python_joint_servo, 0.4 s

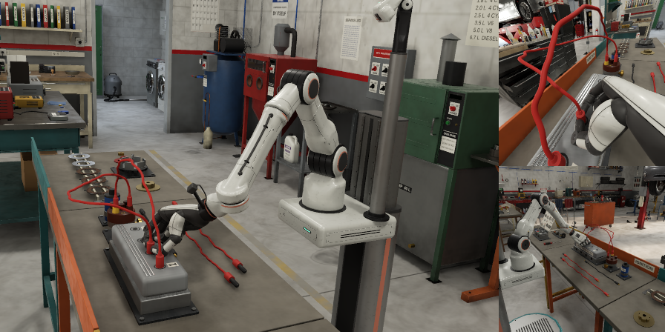R joints -28 35 103 -93 57 166, 742 154 989, 65 12 -75, 18 -98 0, 8, tips 25 43 153, 27 79 156, 9 64 89, -14 61 79, -31 59 72. Torso joints 595. Base. Camera 1099 1468 1622, -43 -86 -26, -90 43 6
arm.servo_j([-0.485, 0.618, 1.795, -1.618, 0.987, 2.896])
arm.gripper.move(0.008)
arm.move_thumb(0.025, 0.043, 0.153)
arm.move_index(0.027, 0.079, 0.156)
arm.move_middle(0.009, 0.064, 0.089)
arm.move_ring(-0.014, 0.061, 0.079)
arm.move_little(-0.031, 0.059, 0.072)
torso.move(0.595)
base.move(0.000, 0.000, 0.000)

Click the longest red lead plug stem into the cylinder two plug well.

arm.servo_j([-0.487, 0.607, 1.802, -1.612, 0.991, 2.883])
arm.gripper.move(0.000)
arm.move_thumb(0.028, 0.074, 0.140)
arm.move_index(0.032, 0.051, 0.138)
torso.move(0.594)
